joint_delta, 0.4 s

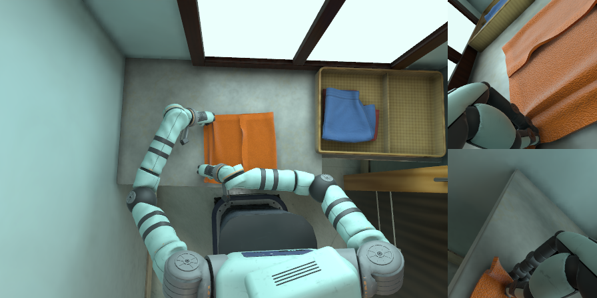R joints 49 1 -69 85 46 -69 38, 334 195 758, 0 1 -100, 38 93 1, 0, tips 12 30 105, 18 43 106, 4 44 106. L joints 41 38 -34 75 100 -75 -35, 525 186 757, 0 0 -100, -27 96 0, 0, tips 14 -32 105, 18 -37 104, 4 -41 105. Torso joints 242. Base. Camera 280 139 1989, 11 -1 -99, -5 -100 0

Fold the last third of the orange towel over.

R488538518585491490516499t505536480i496475486m500486492 L524521487549498473574500t503465480i498518490m500512493 B500500500
